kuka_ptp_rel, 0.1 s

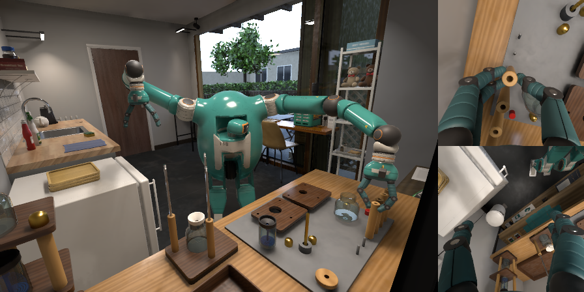R joints 75 126 -43 123 125 -99 -64, 249 -421 1157, 0 -1 -100, 0 100 -1, 126, tips 0 -75 146, 12 74 147, -12 74 147. L joints 85 64 -91 51 -62 63 -133, 616 425 902, 21 -18 -96, -65 -76 0, 14, tips 0 16 145, 12 -16 147, -12 -14 147. Torso joints 479. Base. Camera 1218 -101 1315, -96 3 -28, 4 100 -5

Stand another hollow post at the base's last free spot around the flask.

R: PTP_REL {A1 -0.02, A2 -0.06, A3 0.02, A4 -0.03, A5 -0.02, A6 -0.02, A7 0.03}
L: PTP_REL {A1 1.23, A2 0.72, A3 0.19, A4 0.52, A5 -0.27, A6 1.32, A7 0.53}
L: GRIP(0.0)
